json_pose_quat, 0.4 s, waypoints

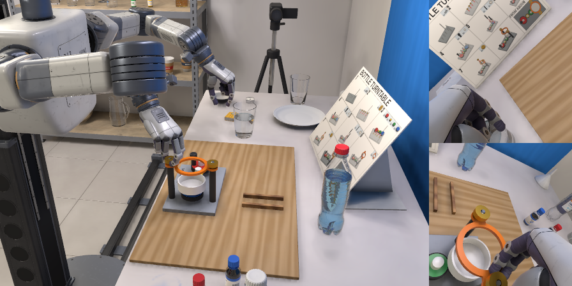R 383 -70 143, 0 1 -100, 79 -61 0, 19, tips 15 29 124, 24 61 125, 6 64 125, -10 43 56, -22 42 51. L 470 308 152, 0 0 -100, -99 14 0, 14, tips 15 -26 124, 15 -68 126, 6 -43 74, -9 -40 66, -21 -39 59. Camera 632 -1004 689, -13 88 -46, 99 14 0
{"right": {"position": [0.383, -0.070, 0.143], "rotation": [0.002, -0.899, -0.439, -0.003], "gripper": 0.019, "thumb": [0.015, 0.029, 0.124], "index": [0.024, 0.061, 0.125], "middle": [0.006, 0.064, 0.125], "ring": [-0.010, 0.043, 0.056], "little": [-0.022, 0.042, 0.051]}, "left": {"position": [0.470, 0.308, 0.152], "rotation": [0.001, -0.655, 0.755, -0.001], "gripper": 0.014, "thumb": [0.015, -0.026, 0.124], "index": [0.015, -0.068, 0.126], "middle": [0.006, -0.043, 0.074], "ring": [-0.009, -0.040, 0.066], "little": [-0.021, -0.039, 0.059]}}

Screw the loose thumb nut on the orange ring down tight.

{"right": {"position": [0.382, -0.071, 0.144], "rotation": [0.000, -0.962, -0.272, -0.003], "gripper": 0.004, "thumb": [0.016, 0.054, 0.115], "index": [0.022, 0.049, 0.121], "middle": [0.006, 0.052, 0.120]}, "left": {"rotation": [0.001, -0.655, 0.756, -0.001], "thumb": [0.015, -0.027, 0.124], "index": [0.015, -0.067, 0.125], "middle": [0.006, -0.043, 0.073], "ring": [-0.010, -0.040, 0.066]}}
